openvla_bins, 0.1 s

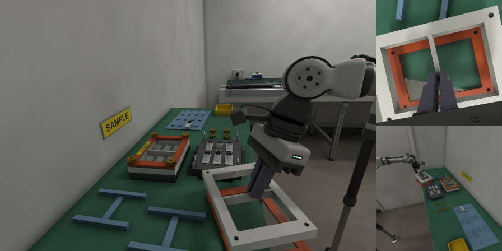R 133 127 393, -27 92 30, -16 -35 93, 5. Base. Camera 346, -6 -93 -36

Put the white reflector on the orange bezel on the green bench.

128 136 131 128 128 128 0 128 128 128
